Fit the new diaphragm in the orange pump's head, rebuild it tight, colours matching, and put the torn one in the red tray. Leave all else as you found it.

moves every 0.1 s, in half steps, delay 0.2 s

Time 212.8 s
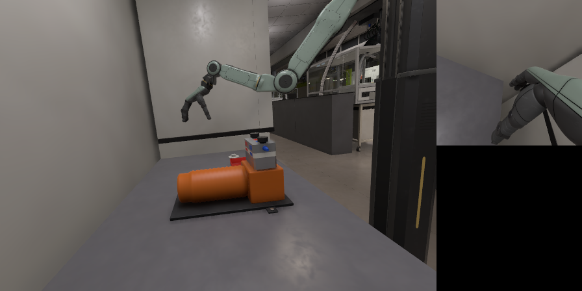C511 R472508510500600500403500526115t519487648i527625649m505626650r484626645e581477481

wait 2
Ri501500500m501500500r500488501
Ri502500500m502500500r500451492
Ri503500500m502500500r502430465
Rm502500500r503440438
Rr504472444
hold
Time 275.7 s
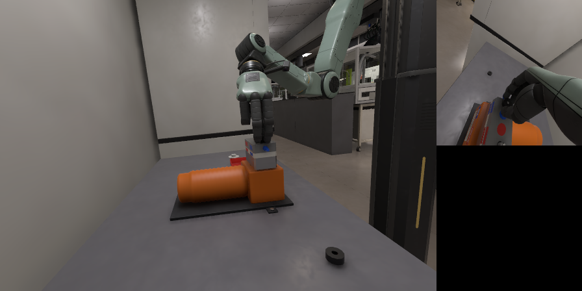C511 R527517371499600501496500400017t520538648i531575649m508574649r487552567e596486439

R500498500501446498500t500507498i499497499m500496499
Rt500499500i499500500m500499500
R502498501500526500500i500501500m499500500
R502500501500564500500t500499500i500501500m500501500
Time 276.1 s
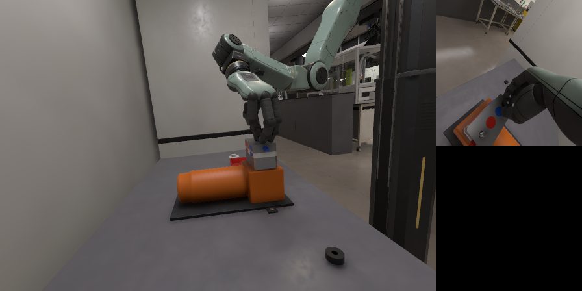C511 R527517371500600500535500406019t520537649i531576650m508574650r487552567e587479435

R502500501500580500500i500501500
R502500501500582500500t501499500i500502500m500502500
R502500501500578500500m500502499
R501502498502574501500
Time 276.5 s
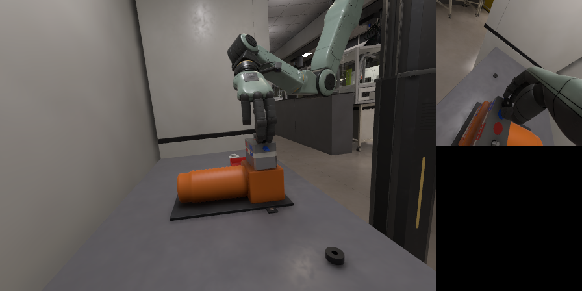C511 R527517371500600500481500402023t519535649i531577650m508577650r487552567e599487440

R500502500501572503500m500500499
R502500501501572503500t500499500m500501500r500498505
R503500499502570501500
R501500498502570501500r500498506
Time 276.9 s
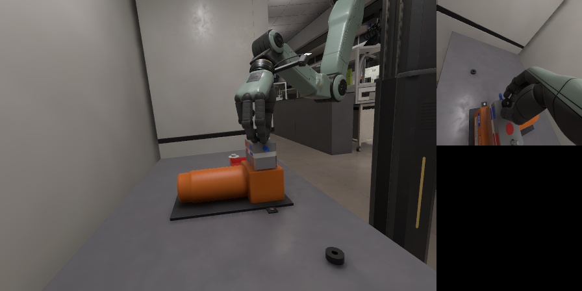C511 R527517371500600500432501426025t520534649i531578650m508578649r487552568e610492442

R500500500502570501500r500499506
R500500500502570501500r500499506
R501500498502572501500r500499505
R501500498502574501500
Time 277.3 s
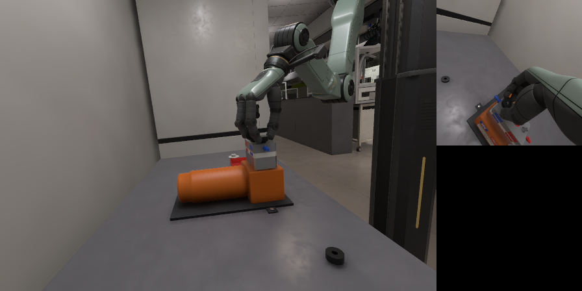C511 R528517371501600500404501471026t520534649i531578650m508579649r487549576e613492438

R499500497502576501500r500500502
R499502497502578501500r500500501
R501500498503580499500
R500500500503572499500t500503500i500498500m500499500
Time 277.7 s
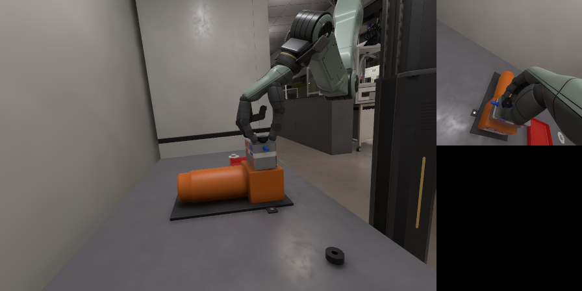C511 R527517371500600499404500529026t520534649i531578650m508579649r487549579e611488428

R500498500502540501500t500505500i500496500m500496500
R500498500501500498500t500502500i500496500
R501500503501458498500t500499500i500496500m500496501
R501500503500428500500t501507498i499498499m500499499
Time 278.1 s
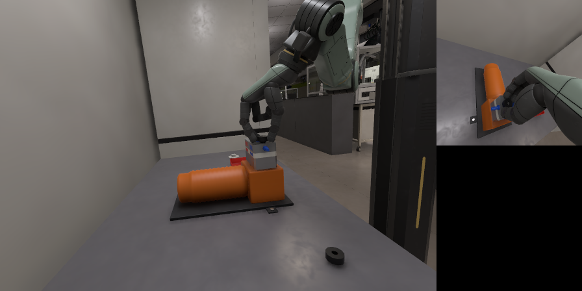C511 R527517371500600500417500556021t519535649i531575650m508576650r487549579e607484422

R501500503500420500500t501518495i499494498m500495498r500500497
R502500501500420500500t502526491i498490496m499492495r500500496
R500500500499424502500t501525491i498488496m499491496
R499498502497426501500t501524492m499490496r500500497
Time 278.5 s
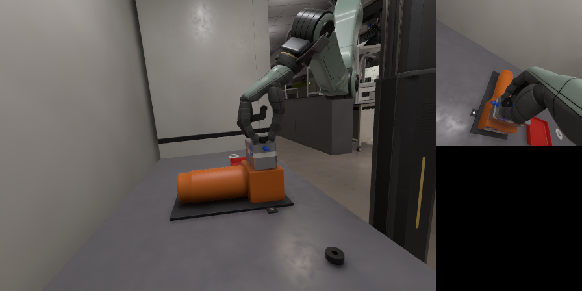C511 R528517371501600501400501502018t520538648i531575650m508575649r487549577e612490433

R499498502498428499500i498488496r500500497
R497498501498430499500r500500497
R497498501498430499500r500501497
R497498501499430502500r500501497
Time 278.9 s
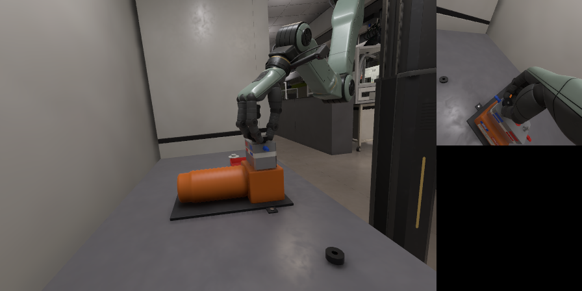C511 R528517371500600501414501449017t520538648i531575650m507574649r487549573e613492440

R497498501500430500500
R497498501498430499500r500501497
R497498501498428499500
R497498501499426497500
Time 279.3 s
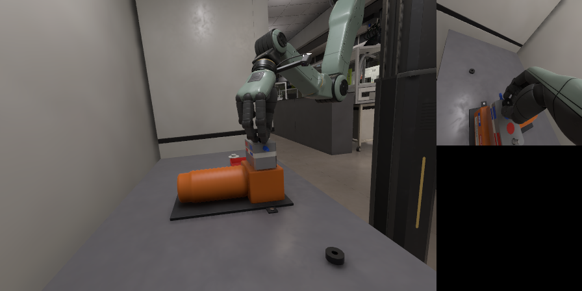C511 R528517371499600501452500412017t520538648i531575649m507574649r487550570e607490442

R498498499501422498500r500501498
R498498499500418500500
R498498499499418497500
R498498499499440497500
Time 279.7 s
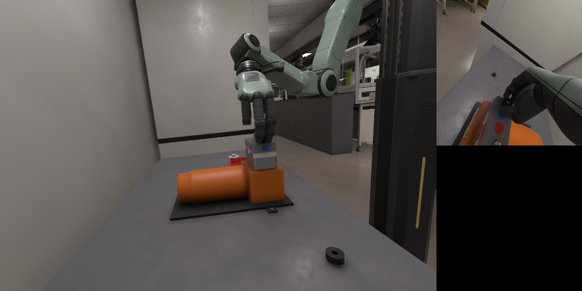C511 R527517371498600501509501400017t520538648i531575649m507574649r487551567e594484438

R500498500499472497500
R500498500
hold
Rt499516495i499491497m501495498
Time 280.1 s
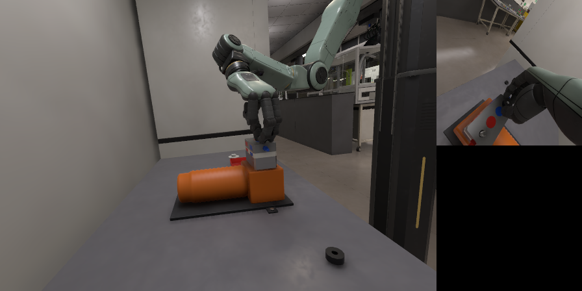C511 R527517371500600500536500407017t520538648i531575649m507574649r487551567e586479436

Rt499508498i499496499m500497499
R500498500502502501500t501500500i499500500m500499500
R500498500502524501500t501500500i500501500m499500500
R500500500500558500500t501500500
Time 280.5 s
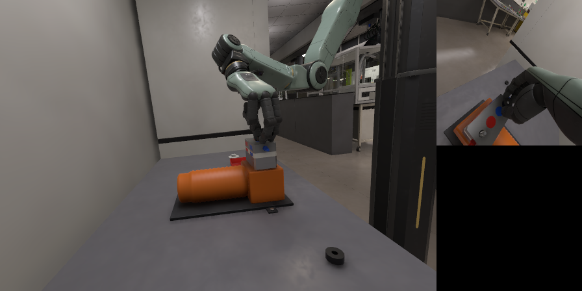C511 R527517371500600500535500406019t519537648i531576650m507575649r487551567e587479435

R502500501500576500500t500500499i500501500m500501500
R503500502499580502500t500499500i500501500m500502500
R503500499499578502500i499501500
R501500498500576500500
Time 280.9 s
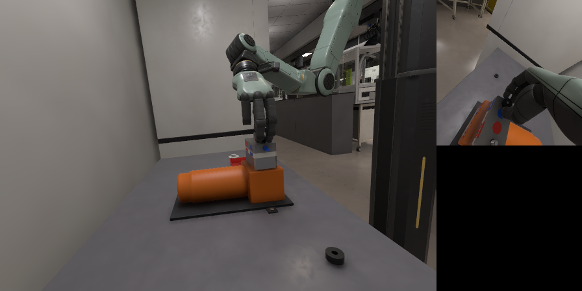C511 R527517371500600501484501401022t519536648i531577650m507576649r487551567e599487440

R500502500500574500500
R500502500501570503500
R501500498501568503500r500500501
R501500498502570501500
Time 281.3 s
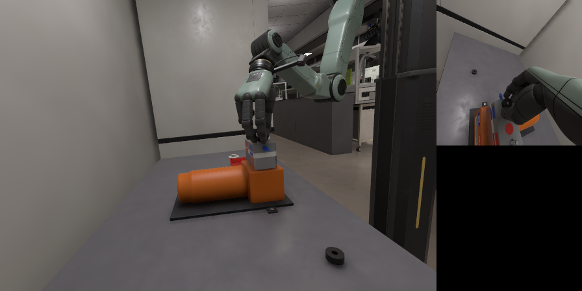C511 R527517371500600500434500425023t519535649i530578650m507577649r487551567e610491442

R503500499502570501500
R501502498502570501500
R501502498500570500500
R501500498500572500500
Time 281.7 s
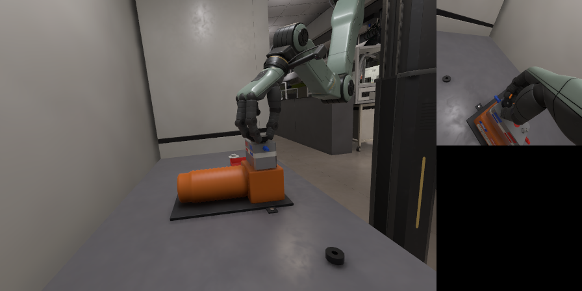C511 R527517371500600500405500469024t519534649i530578650m507577649r487551568e614492438

R500500500503576499500
R498500499503578499500
R499502497503580499500
R501500498503578499500i500499500m501500501r500497512
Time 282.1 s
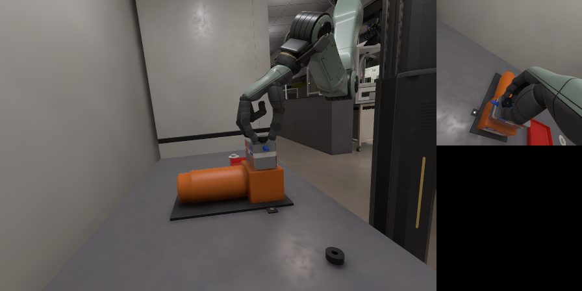C511 R527517371500600499403500525024t519534649i530578650m507577649r487551568e611488429

R500498500503548499500i500496500m501496501
R500500500501508498500
R502500501501466498500t501505499i500499500m501499499
R503500502501432498500t501513497i500497499m500496497r500500498
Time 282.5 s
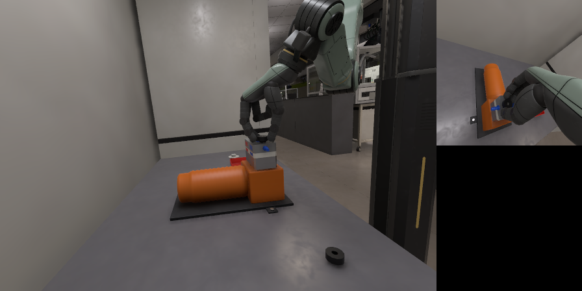C511 R527517371500600500418500557022t519534649i530575650m508575651r487548579e607484421

R502500501500420500500t502521494i499493497m500493496r500500496
R499500502500420500500t501524492i498489496m499489495
R499500502500424500500r500500496
R499498502499426502500t501523492i498488496m500489495r500500497
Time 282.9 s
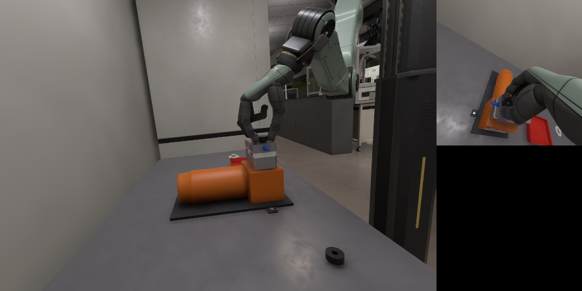C511 R528517371501600501400501505018t520538648i530575649m508575649r487548576e612490432

R499498502497428501500r500500497
R499498502498430499500m500489496r500501497
R499498502498430499500
R497498501498430499500t500523492r500501497
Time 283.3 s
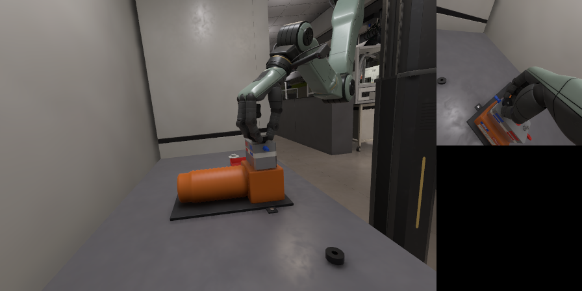C511 R528517371500600501412501452017t521538648i530575649m508575649r487549572e613492440

R497498501500430500500
R497500501500428500500r500501497
R497500501498428499500
R497500501498426499500
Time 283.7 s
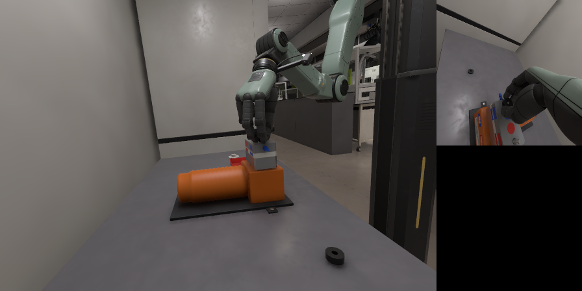C511 R528517371499600501449501414017t520538648i530575649m508574649r487550569e607490441

R497498501499424497500r500502499
R497498501499420497500
R498500499501418498500
R498498499501432498500t499513496i499494498m500494497r500499500
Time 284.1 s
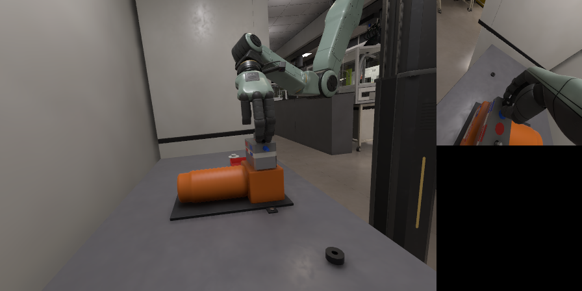C511 R527517371499600500505500400017t520538648i530575649m508574649r487552567e594485439

R497498501499466497500t500501500i500499500m500499500
R500498500498510499500t500499500i500501500m500501500
R500498500500550500500
R502500501501574498500i500501500m500501500
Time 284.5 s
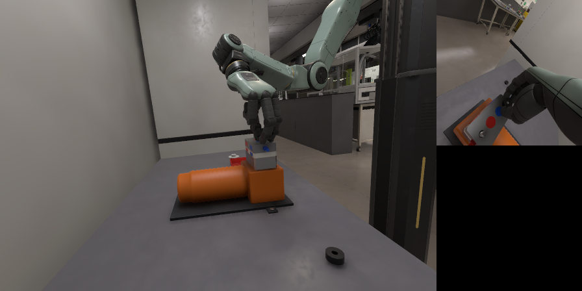C511 R527517371499600500530500405020t521536649i531576650m508575650r487551567e588480436

R502500501500580500500t500500499i500501500m500501500
R500500500500578500500m500501500
R501500498500576500500i499501500m500501500
R501502498502574501500t501500500
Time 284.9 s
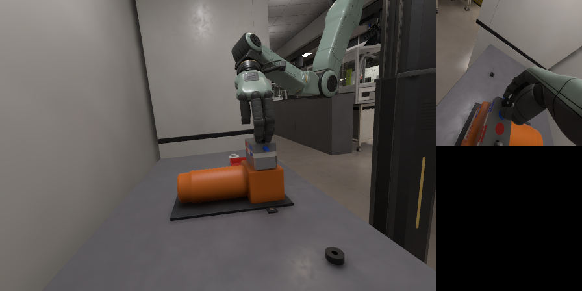C511 R527516371500600500473500404023t520535648i531577650m508577650r487551567e601488441

R503502499502572501500
R503500499499570502500i500499500
R501500498499568502500
R501500498502568501500
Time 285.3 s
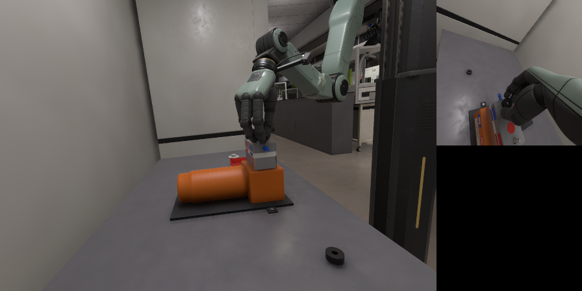C511 R528516371500600500426500433024t521535648i530578650m508578650r487551567e611492442

R501502498503568499500
R501502498503570499500t500501500
R500502500503572499500
R500500500502576501500
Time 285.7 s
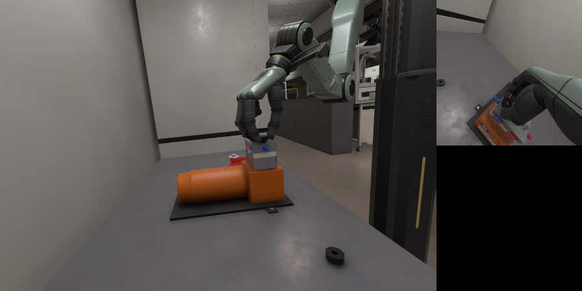C511 R528516371500600500402500479024t521535648i530577650m508578650r487551567e614491437

R499500497502578501500
R499500497501580498500
R500500500501580498500t499499501i501500500m500499500r500498509
R500500500503554499500i501497500m500495500r500497512
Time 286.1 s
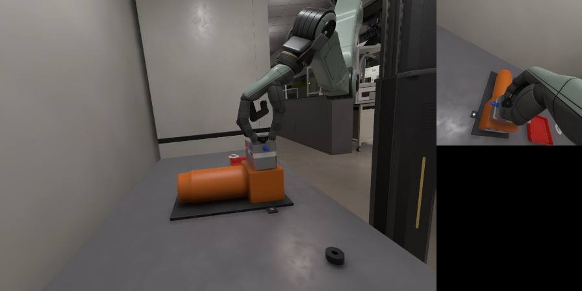C511 R528516371500600499407500537024t520535648i530577650m508578650r487551567e610487427

R500500500504518498500i501496500
R502500501502474497500t500503499i500499500m500499499r500500505
R502500501501436498500t501512497i499497499m500496498r500501499
R502500501500420500500t501517495i499495498m500494497r500500496
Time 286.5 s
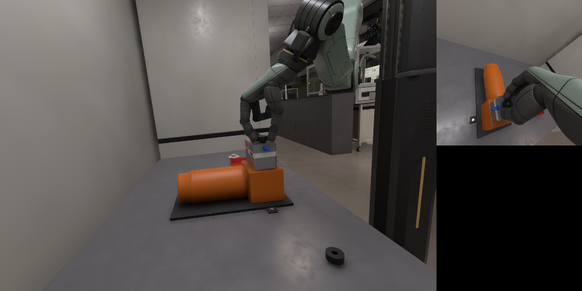C511 R527517371501600500414501551022t519534649i531575650m508575650r487548579e608485423

R502500501499420502500t501517495i499493497m500493497
R499498502499422502500t501519494i499491497m500491496r500500497
R499498502500424500500t501521494i498490497m499490496r500500497
R499498502498428499500t501522493i498489497m499489496r500500497
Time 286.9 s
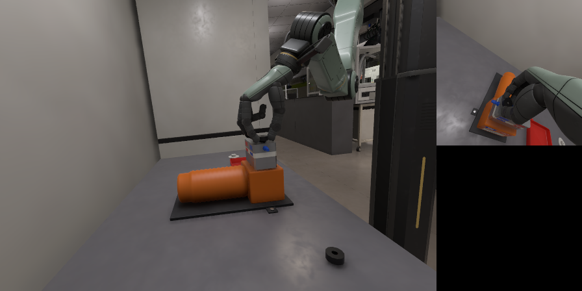C511 R528517371500600501400500494018t521537648i531575649m508574649r487548575e613491435

R499498502498430499500t500523493r500501497
R499498502498430499500r500501497
R499498502498430499500r500501497
R497500501498430499500
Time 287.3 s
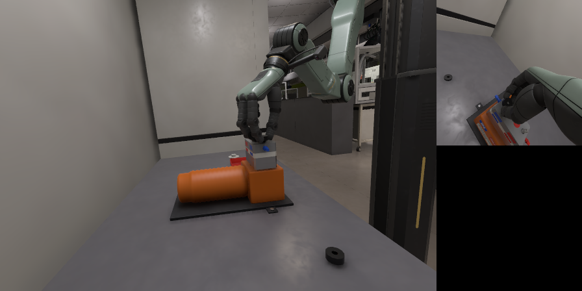C511 R528517371500600501418501443017t521538648i530575650m507574649r487549571e612492441

R497500501500430500500t500522492r500501498
R499498502500428500500
R497500501498426499500t499521493m500490496r500501498
R497500501499422497500
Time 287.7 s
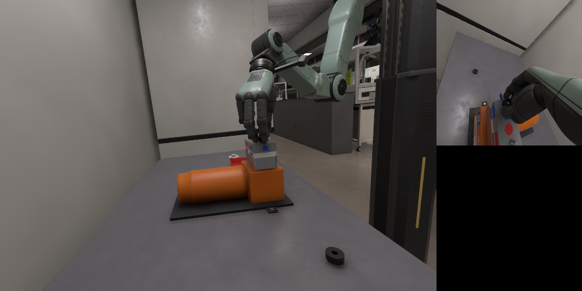C511 R528517371499600501459501409017t521538648i530575650m507574650r487550569e605490441

R497498501499420497500
R497500501499418497500
R497498501500428500500
R500498500500458500500
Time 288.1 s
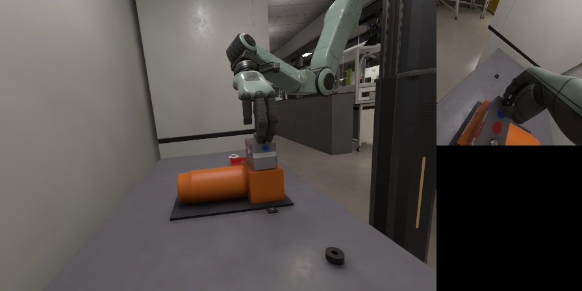C511 R527517371499600500517500402017t520538648i530574650m508574650r487551567e591483438

R500498500
Rt499520494i499490497r500501500
Rt499516495i499492497m500492496
Rt499509497i499496498m500495498
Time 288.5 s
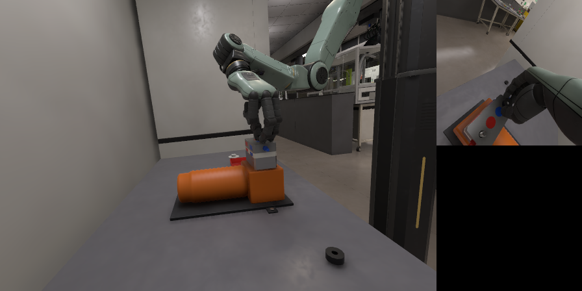C511 R527516371499600500535500406017t520538648i531574650m508574650r487551567e587479436

Rt500502500i499499500m500499500r500499500
R499498502500510500500t501500500i500501500m499500500
R500500500500540500500m500501500
R500500500500564500500t500500499i500501500
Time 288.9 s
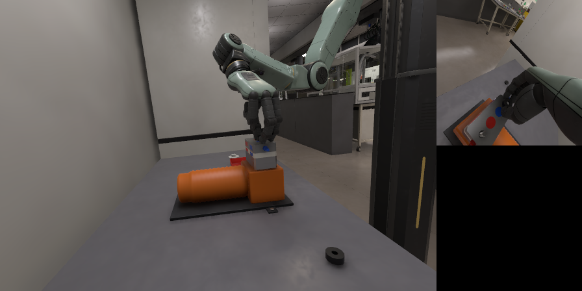C511 R527516371499600500532500405020t520536649i531576650m508575650r487551567e587480436

R502500501500574500500t500499500m500501500
R502500501500576500500t500498500i499502500m500502500
R503500499500576500500
R501502498500574500500t500499500
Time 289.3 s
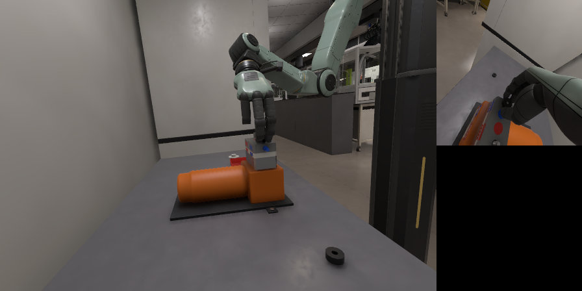C511 R527516371500600501479501402023t520535649i531577650m508577650r487551567e600487440

R500502500499572502500m500501500r500499503
R502500501501572503500i501500500r500499506
R503500499502570501500r500500508
R501500498502568501500r500499507
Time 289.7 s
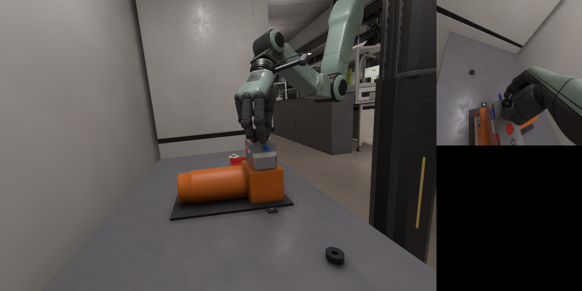C511 R527516371500600500430500428025t520534649i530578650m508578650r487550570e610492442

R501502498502570501500r500499506
R501502498500568500500t500501500m501499500r500499505
R501500498500546500500t500504500i500497500m501495500
R500500500502514501500t500505500i500496500r500500501
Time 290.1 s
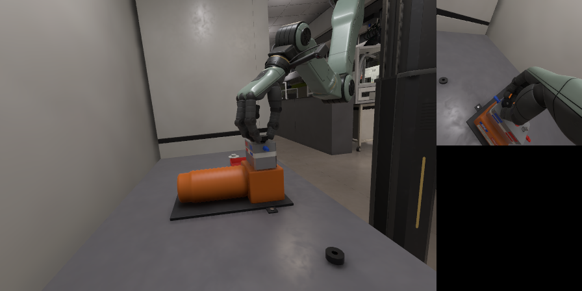C511 R528516371500600500404500473025t520534649i531578650m508578650r487548579e614492438

R500502500503476499500t500499500m500496500
R500502500501446498500t500503499i499500500m499498499
R501502503500432500500t501513496i499496498m499494497r500500497
R501500503500430500500t501523493i498492497m499491496r500500496
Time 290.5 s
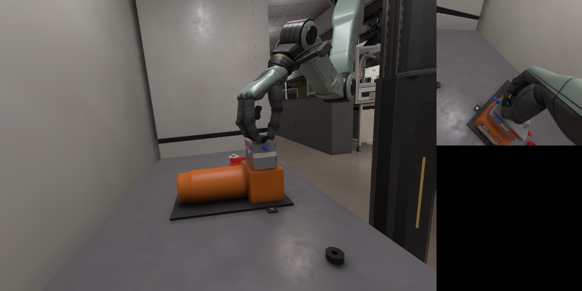C511 R527516371500600501408501461021t520535649i531575650m508575650r487549580e613492439

R499500502500430500500t501525492i499489497m500489496
R498500499498428499500m500489495r500500497
R498500499498428499500r500500497
R500500500499426497500r500500497
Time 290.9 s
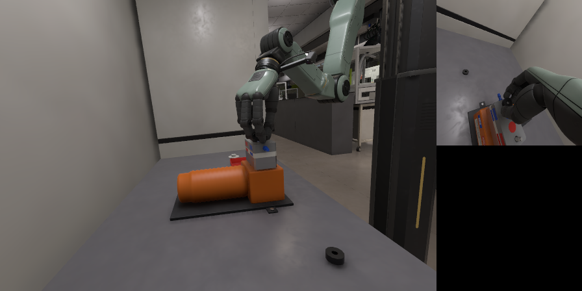C511 R528516371499600501441500419017t521538648i531575649m508574650r487549576e608491442

R500500500501426498500r500500497
R500500500500424500500t500523492r500501497
R500500500498424499500
R500500500499426497500r500501497
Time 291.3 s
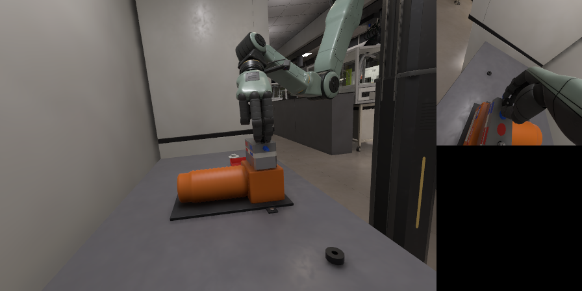C511 R527516371499600501494501400017t520538648i531574650m508574649r487549572e597486440

R500500500501440498500t500513496i499495498m500494497r500500499
R500500500t501501500i500499500m500499500r500499501
R500500500500510500500t501499500i500501500m500501500
R502500501500550500500
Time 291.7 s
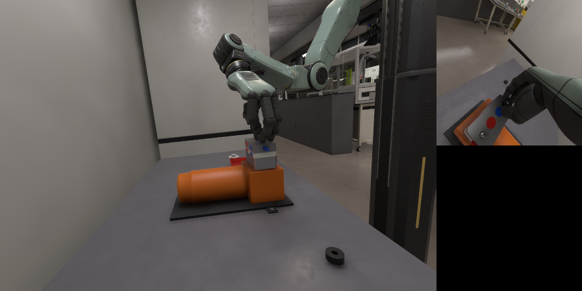C511 R527516371500600500535500406018t520537648i531575649m508575649r487549570e587479435

R502500501500576500500t500500499i500501500m500501500
R500500500500582500500i500501500m500501500
R500500500501580503500t500499500i500502500
R501500498501576503500
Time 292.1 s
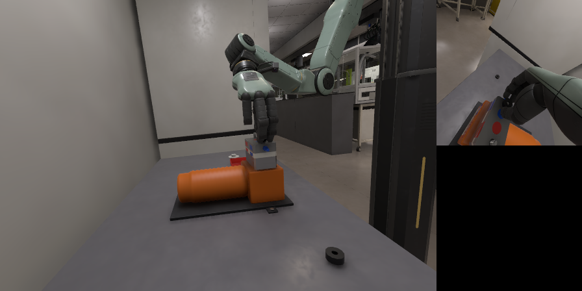C511 R527516371501600500488501401022t520535648i532576650m508577650r487549571e598486440

R500498500499574502500
R500498500499572502500
R500500500501570503500m500501500r500500502
R501500498502570501500r500500505
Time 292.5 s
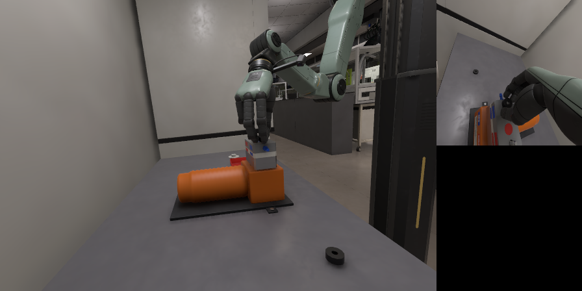C511 R527516371501600500436501423024t520534648i531578650m508577650r487549571e609491442

R501498498500570500500r500500506
R501498498501570503500t500499500i499501500m500501500r500500505
R500500500501570503500r500500503
R500500500502572501500r500500502
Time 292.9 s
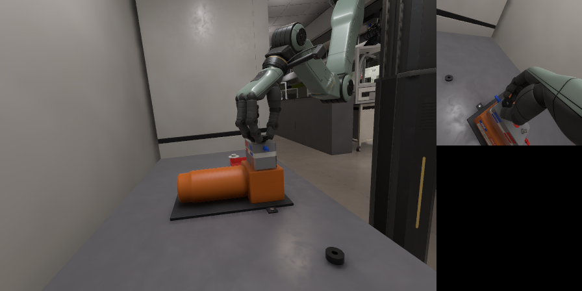C511 R528516371501600500406501466025t520534648i531578650m508578650r487549577e613492439

R498500499502576501500
R499498497502578501500r500500501
R499498497500580500500
R499498497501580498500m500499500
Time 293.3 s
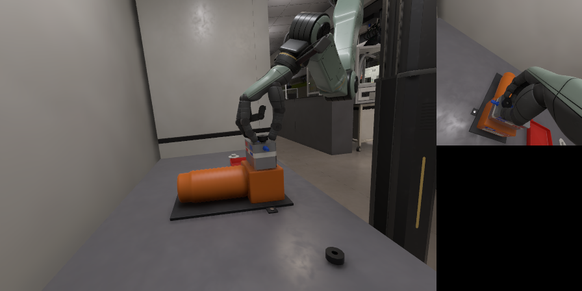C511 R528517371500600500403500523026t520533648i530579650m508579650r487548579e611489430

R500498500503554499500t500504500i500496500m500496500
Rm500495500
R500500500500474500500i500496500m500495500
R500498500500436500500t500502500i500499500m500499500
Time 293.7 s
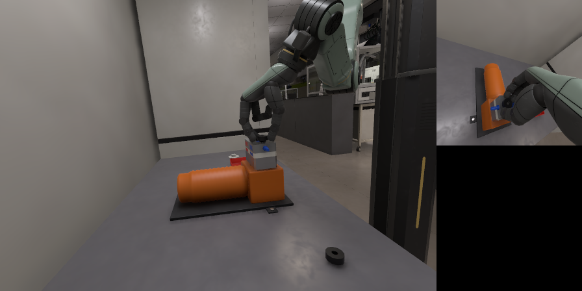C511 R528516371500600500419500558022t520535649i531576650m508576650r487548579e607484421

R501498503500420500500t501511497i499496499m500495498r500500498
R501500503500420500500t501520493i499491497m499491495r500500496
R500500500500422500500t501524492i498489496m499489495
R499500502499424502500r500500496
